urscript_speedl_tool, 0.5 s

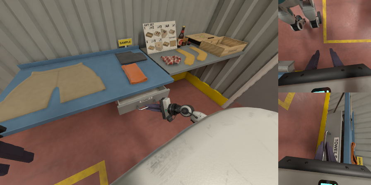R 61 551 391, -75 50 44, -24 -82 52, 12. L -354 335 41, 0 100 0, -86 0 -52, 45. Base. Head -32 46. Camera 1282, 0 72 70, 100 0 0

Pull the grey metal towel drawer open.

speedl(in_tool([0.051, -0.071, -0.090, 0.00, 0.00, 0.00]), a=5) # right
rq_move(236) # right
speedl(in_tool([0.000, 0.000, 0.000, 0.00, 0.00, 0.00]), a=5) # left
rq_move(164) # left
set_base([0.000, 0.000, 0.000])
set_head([0.00, 0.00])
